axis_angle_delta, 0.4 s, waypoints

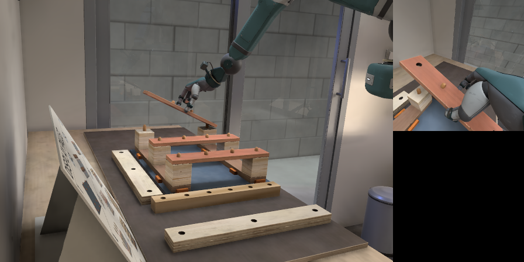R 750 -1 181, 33 43 -84, 77 -63 -2, 33, tips 15 14 124, 15 79 125, 7 45 63. Base. Camera 241 1209 414, 34 -91 -24, -93 -36 5

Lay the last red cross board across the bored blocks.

position: 0.9 1.2 -4.1; rotation: 0.75 -0.66 0.02 1.4; gripper: 1.8; thumb: 0.0 1.4 -0.1; index: 0.1 -1.3 -0.2; middle: 0.0 0.0 0.0
base: 0.0 0.0 0.0
